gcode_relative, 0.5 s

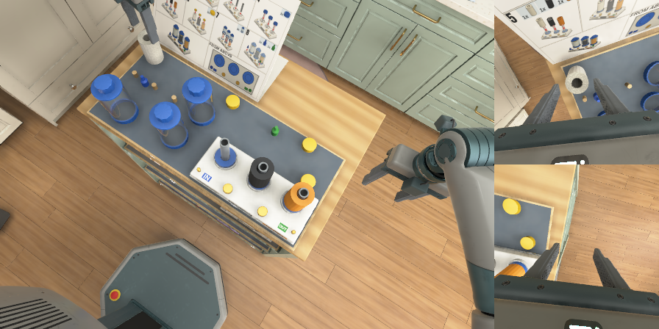R 679 -359 133, 0 0 -100, 8 -100 0, 75. L 714 408 128, 0 0 -100, -18 -98 0, 75. Base. Camera 350 -139 785, 28 13 -95, 55 -83 5

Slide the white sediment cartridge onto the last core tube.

T2 G91 G1 X-0.8 Y0.0 Z-24.3
